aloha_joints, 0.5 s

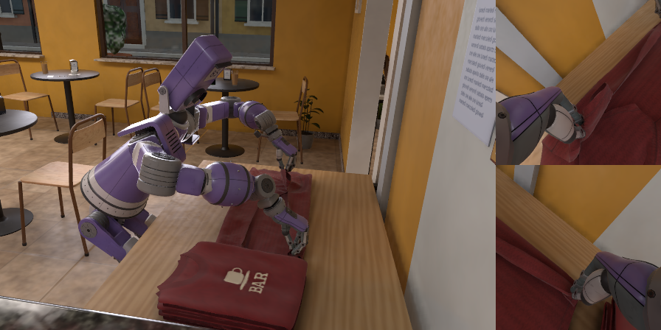R joints -33 116 55 110 62 -45 54, 570 -274 36, 2 0 -100, 99 10 2, 0, tips 15 43 124, 22 50 126, 5 51 126, -13 47 122. L joints 119 74 -83 128 64 -64 45, 494 226 76, 0 0 -100, -97 26 0, 0, tips 13 -37 125, 22 -49 125, 3 -48 126, -13 -47 121. Torso joints 285. Base. Camera 608 -1317 698, -16 92 -36, 98 18 3
[2.079, 1.287, -1.456, 2.234, 1.116, -1.110, 0.786, 0.00, 0.013, -0.037, 0.125, 0.022, -0.049, 0.125, 0.003, -0.048, 0.126, -0.013, -0.047, 0.121, -0.571, 2.020, 0.953, 1.924, 1.085, -0.784, 0.940, 0.00, 0.015, 0.043, 0.124, 0.022, 0.050, 0.126, 0.005, 0.051, 0.126, -0.013, 0.047, 0.122, 0.285, 0.000, 0.000, 0.000]

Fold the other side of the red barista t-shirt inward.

[1.990, 1.341, -1.492, 2.299, 1.020, -1.028, 0.801, 0.00, 0.019, -0.073, 0.107, 0.018, -0.028, 0.114, 0.005, -0.036, 0.119, -0.013, -0.047, 0.121, -0.586, 2.009, 0.943, 1.944, 1.045, -0.775, 0.969, 0.00, 0.020, 0.075, 0.106, 0.018, 0.028, 0.114, 0.005, 0.038, 0.120, -0.013, 0.047, 0.122, 0.285, 0.000, 0.000, 0.000]
